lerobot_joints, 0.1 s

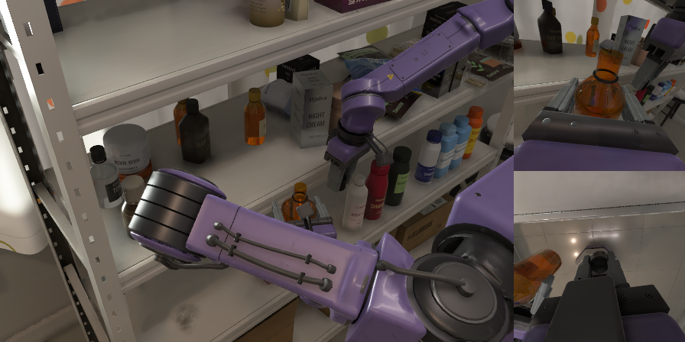R joints 117 25 53 108 83 67 -132, 476 -77 945, 12 2 -99, 12 -99 0, 31. L joints 102 32 31 130 -62 89 109, 465 59 953, 86 -50 -13, -51 -86 0, 74. Torso joints 785. Camera -35 563 1605, 61 -49 -62, -62 -78 0
{"right_j1.pos": 117.2, "right_j2.pos": 25.1, "right_j3.pos": 52.8, "right_j4.pos": 107.7, "right_j5.pos": 82.6, "right_j6.pos": 67.5, "right_j7.pos": -131.7, "right_grip.pos": 33, "left_j1.pos": 102.4, "left_j2.pos": 31.7, "left_j3.pos": 31.0, "left_j4.pos": 130.2, "left_j5.pos": -62.1, "left_j6.pos": 88.8, "left_j7.pos": 109.1, "left_grip.pos": 79, "t1.pos": 785.2}

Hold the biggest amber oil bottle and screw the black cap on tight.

{"right_j1.pos": 117.7, "right_j2.pos": 25.2, "right_j3.pos": 52.8, "right_j4.pos": 113.0, "right_j5.pos": 80.6, "right_j6.pos": 66.0, "right_j7.pos": -129.7, "right_grip.pos": 22, "left_j1.pos": 94.6, "left_j2.pos": 25.6, "left_j3.pos": 30.6, "left_j4.pos": 120.6, "left_j5.pos": -68.5, "left_j6.pos": 84.0, "left_j7.pos": 115.6, "left_grip.pos": 69, "t1.pos": 785.3}
